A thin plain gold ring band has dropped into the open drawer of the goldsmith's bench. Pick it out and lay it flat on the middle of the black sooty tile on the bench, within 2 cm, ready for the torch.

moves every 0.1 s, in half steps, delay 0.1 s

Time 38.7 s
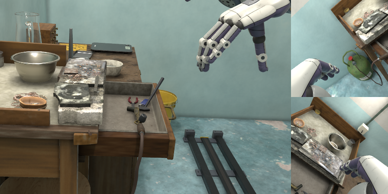C520 R520517513500600500401500490096t515488623i521606624m504606625r487607622l472604602e582513575 L547536405500600500599500510096t515512623i521394624m504394625r487393622l472396602e599501330

hold
B500498494
B500492479
B500484460
B500479448
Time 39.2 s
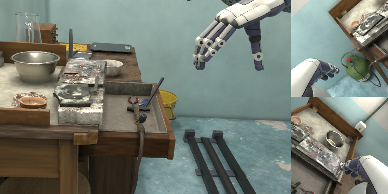C520 R524516526500600501400500497096t515488623i521606624m504606625r487607622l472604602e589513582 L543536417500600501600500503096t515512623i521394624m504394625r487393622l472396602e592501336

B501479447
B502483457
B501490474
hold
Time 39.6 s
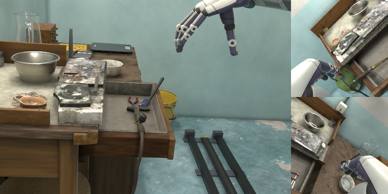C520 R531517548500600499400500508096t515488623i521606624m504606625r487607622l472604602e604513597 L539536438500600499600500492096t515512623i521394624m504394625r487393622l472396602e576501353

hold
hold
hold
hold
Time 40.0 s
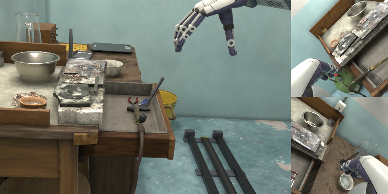C520 R531517547500600500400500508096t515488623i521606624m504606625r487607622l472604602e604513597 L539536436500600500600500492096t515512623i521394624m504394625r487393622l472396602e577501353

hold
hold
hold
hold
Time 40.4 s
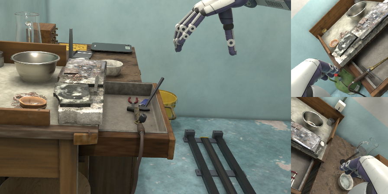C520 R531517547500600500400500508096t515488623i521606624m504606625r487607622l472604602e604513597 L539536436500600500600500492096t515512623i521394624m504394625r487393622l472396602e577501353

hold
Lt501500500i500499500
Lt520488503i501493497m500496500r500499500
Lt550458495i502483492m500486497r499491497l499498499
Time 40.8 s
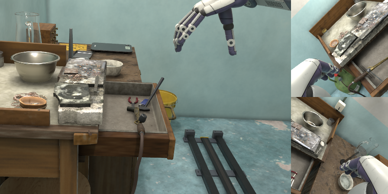C520 R531517547500600500400500508096t515488623i521606624m504606625r487607622l472604602e604513597 L539536437500600500600500492096t521509624i521393624m504393625r487393622l472396602e577501353

Lt557429477i504469479m500466488r498484494l495492495
Lt532413458i504471478m500467485r496471483l491486489
Lt492425457m500473483l491486487
Lt477455474i502491491r498486489
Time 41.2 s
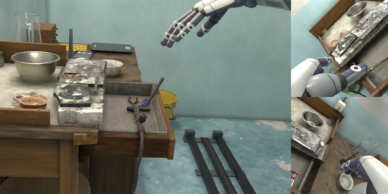C520 R531517547500600500400500508096t515488623i521606624m504606625r487607622l472604602e604513597 L539536437500600500600500492042t575416586i525363605m504354610r484364607l464383593e577501353

Li501495494m501492492r499492492l497496495
Lt492494497i501496495r499494493l498497496
L500502504t496498499
L497512519500496500500i500499498m500500499
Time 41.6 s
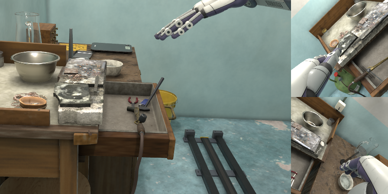C520 R531517547500600500400500508096t515488623i521606624m504606625r487607622l472604602e604513597 L539536437500600500600500493028t556396575i526361602m505346602r483356598l461381590e576501353

L489524539499494498500i501496495
L482542563499490498500
L474556581499488496500
L470568587500486496500i500496495
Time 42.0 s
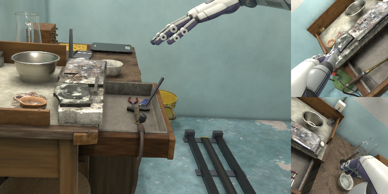C520 R531517547500600500400500508096t515488623i521606624m504606625r487607622l472604602e604513597 L536544448502600500600498499028t555396575i527360601m505347602r482356597l461381590e567504365

L466574582500486494500e448530591
L465580574502486493500e458534585
L460582569502488493500e467534580
L458588564502488489500
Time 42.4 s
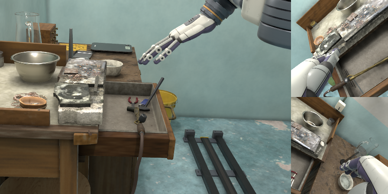C520 R531517547500600500400500508096t515488623i521606624m504606625r487607622l472604602e604512597 L528562466508600500599492509028t555396575i526359601m505347602r483356597l461381590e558510382

L454592559501490487500
L451594549503492486500
L452596536503494490500
L452598521501494497500l499497497e499548537
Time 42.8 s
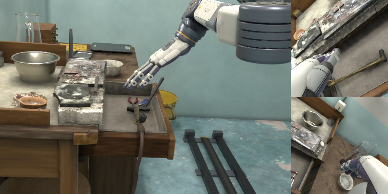C520 R531517547500600500400500508096t515488623i521606624m504606625r487607622l472604602e604513597 L520579475517599502597483514028t555396575i526359601m505347602r483356597l461381590e555521395

L458596508500496504500e502542527
L466578500499498509500
L478554498499500509500l500498497
L489526498500500506500l500498497
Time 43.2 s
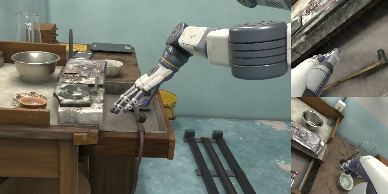C520 R531517547500600500400500508096t515488623i521606624m504606625r487607622l472604602e604513597 L512595476514599501598486516028t555396575i526359601m505347602r483356597l460378587e555528400

L495508498
hold
hold
L500500500
L496508500500500504500
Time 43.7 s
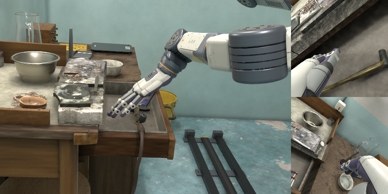C520 R531517547500600500400500508096t515488623i521606624m504606625r487607622l472604602e604513597 L512596475512599502598488516028t555396575i526359601m505347602r482356597l461379587e556529400

L487518501499498509500
L473534502498494516500
L460546503496492523500
L448554503494492528500
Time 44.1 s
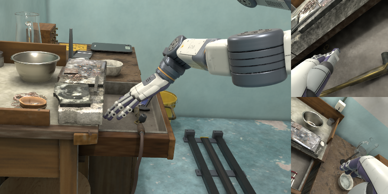C520 R531517547500600500400500508096t515488623i521606624m504606625r487607622l472604602e604513597 L506602476502600500598498520028t555396575i526359600m505347602r483356597l461379587e556533403

L441552502494492528500e505528545
L437544499495492526500e505522545
L441532497495492521500
L454520497496494517500
